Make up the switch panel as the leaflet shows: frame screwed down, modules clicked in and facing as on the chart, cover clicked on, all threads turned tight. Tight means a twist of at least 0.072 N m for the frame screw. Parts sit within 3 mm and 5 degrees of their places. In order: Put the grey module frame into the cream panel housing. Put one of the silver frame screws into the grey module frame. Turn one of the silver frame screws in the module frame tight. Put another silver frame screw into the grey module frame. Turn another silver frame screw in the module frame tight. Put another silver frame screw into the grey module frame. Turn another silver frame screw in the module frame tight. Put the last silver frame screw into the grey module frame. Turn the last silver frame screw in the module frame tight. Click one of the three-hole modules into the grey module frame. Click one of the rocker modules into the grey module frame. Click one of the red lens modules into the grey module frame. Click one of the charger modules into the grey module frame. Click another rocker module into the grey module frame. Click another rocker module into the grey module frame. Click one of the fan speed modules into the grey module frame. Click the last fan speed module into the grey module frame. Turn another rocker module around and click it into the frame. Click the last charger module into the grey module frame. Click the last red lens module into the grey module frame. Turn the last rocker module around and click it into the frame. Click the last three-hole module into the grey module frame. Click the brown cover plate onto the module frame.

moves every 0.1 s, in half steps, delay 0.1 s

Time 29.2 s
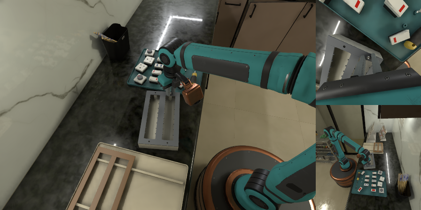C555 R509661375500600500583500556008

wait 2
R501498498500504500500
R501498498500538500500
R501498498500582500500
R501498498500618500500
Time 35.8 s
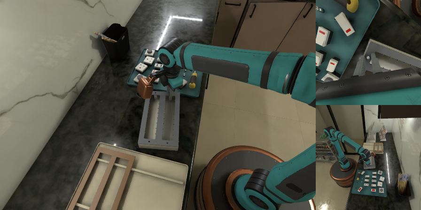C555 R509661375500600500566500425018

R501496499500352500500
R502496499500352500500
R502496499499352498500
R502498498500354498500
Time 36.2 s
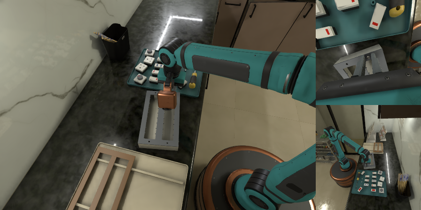C555 R509661375499600500600501498018

R500498498500386498500
R501498498500432500500
R501498498500472500500
hold
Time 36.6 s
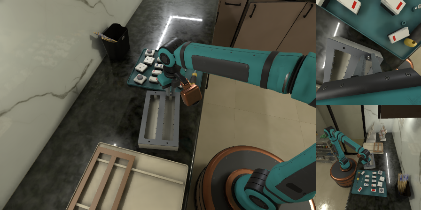C555 R509661375500600500584500555018

hold
hold
R502496497500500500482
hold
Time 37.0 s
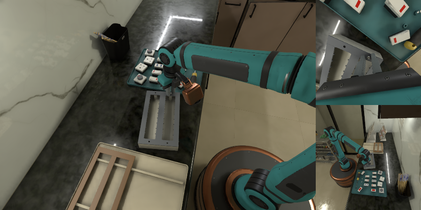C555 R509661375500600500583500556012

hold
hold
R501496498500514500500
R501496498500554500500
R501496498500598500500
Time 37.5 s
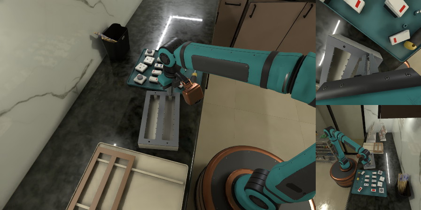C555 R509661375500600500585500553008

R501496498500628500500
R501496498502640501500
R502496498502642500500
R502496498500644502500
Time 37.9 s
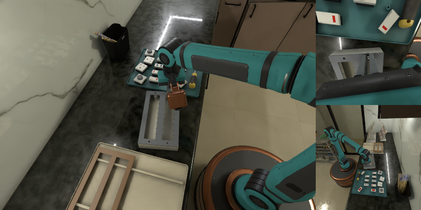C555 R509661375501600500599499487008

R501496498500644502500
R501496497501644502500
R502496499501644502500
R501496499501644501500
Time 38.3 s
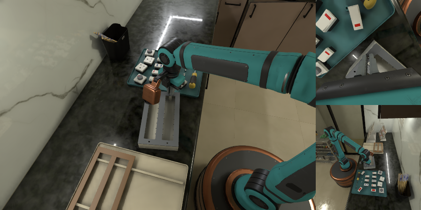C555 R509661375501600500559499419008

R501496498502644501500
R501496498502644501500
R502496498502644500500
R502496498502644500500
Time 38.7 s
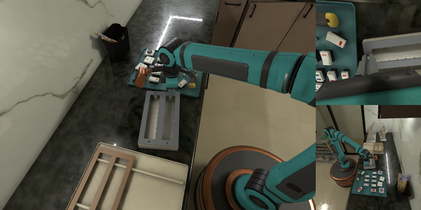C555 R509661375500600499481499402008

R501496498502644499500
R501496497502644499500
R502496499502644499500
R501496498501644498500
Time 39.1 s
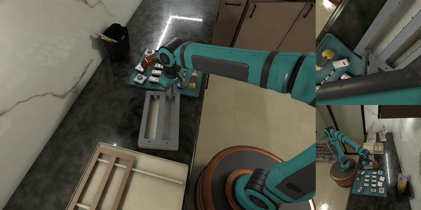C555 R509661375500600500416500446008

R501496498500644500500
R502496499500644500500
R502496498502644500500
R502496498502644500500
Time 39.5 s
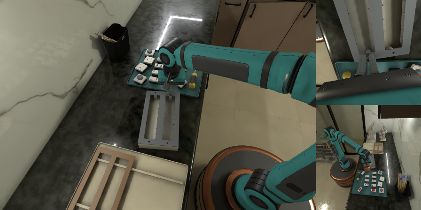C555 R509661375499600500403500525008

R501496497499644498500
R501496497499644498500
R501496499499644499500
R501496498500644500500
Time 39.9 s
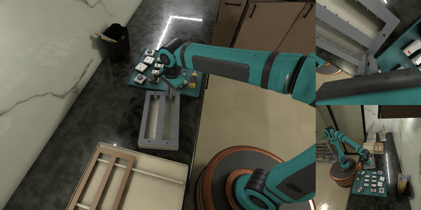C555 R509661375500600500452500588008

R501496498500644500500
R502496498500642500500
R502496498500614500500
R502496498498572500500
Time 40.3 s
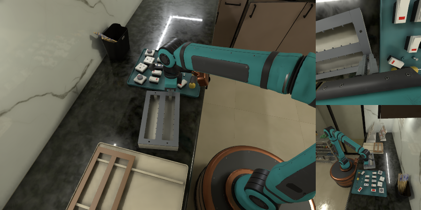C555 R509661375500600501530499595008

hold
hold
hold
hold
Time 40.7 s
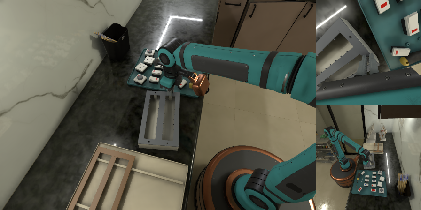C555 R509661375500600500550500587008

hold
hold
R501494497
hold
hold
R502494496501500502510
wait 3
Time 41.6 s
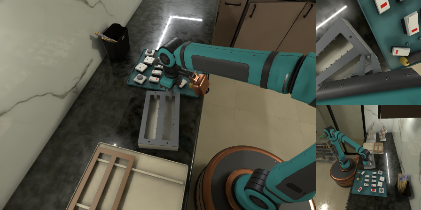C555 R509660374500600500550500587018

R502498499500490500500
R502498499500450500500
R502496499500406500500
R502496499500374500500
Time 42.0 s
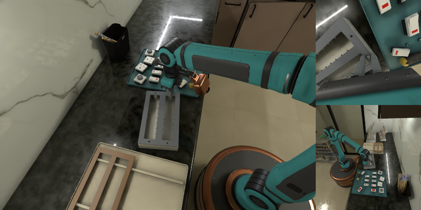C555 R509661375500600500538500593018

R501496497500360500500
R502498498502356500500
R502498498502356500500
R502498499502356501500
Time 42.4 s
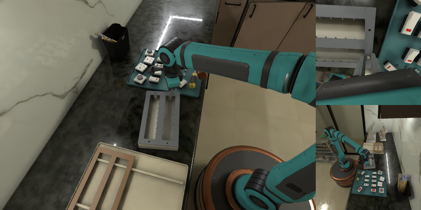C555 R509660375500600500462500593018

R501498498500356500500
R501498498500356500500
R503498498501356502500
R503496496501356502500
